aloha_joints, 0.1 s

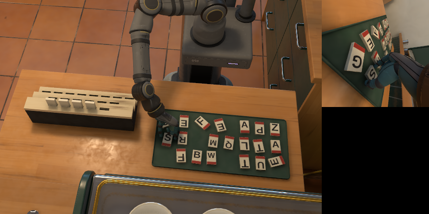R joints 75 72 65 93 -25 43 -112, 521 -124 16, 42 -4 -91, 10 99 0, 27, tips 13 12 105, 13 67 106, 6 36 62. Torso joints 520. Base. Camera 1171 -79 1334, -51 -6 -86, -10 99 -1
[1.317, 1.259, 1.143, 1.615, -0.434, 0.743, -1.959, 0.33, 0.013, 0.012, 0.105, 0.013, 0.067, 0.106, 0.006, 0.036, 0.062, 0.520, 0.000, 0.000, 0.000]

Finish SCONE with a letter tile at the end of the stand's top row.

[1.320, 1.257, 1.143, 1.620, -0.433, 0.737, -1.957, 0.30, 0.012, 0.015, 0.105, 0.013, 0.064, 0.106, 0.006, 0.036, 0.062, 0.520, 0.000, 0.000, 0.000]
